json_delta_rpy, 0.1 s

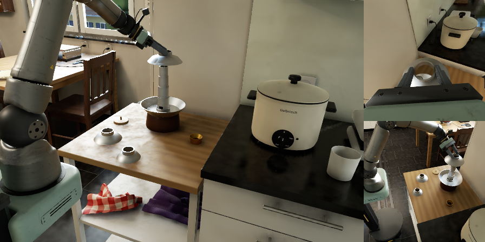R 659 -107 1181, 41 -72 -56, -87 -49 0, 56. Base. Camera -418 -610 1411, 85 32 -42, 37 -93 4

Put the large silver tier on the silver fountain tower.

{"arm": {"position": {"x": 5.3, "y": 4.3, "z": -1.5}, "rotation": {"roll": 0.1, "pitch": 0.1, "yaw": 0.2}, "grip": 0.36}}
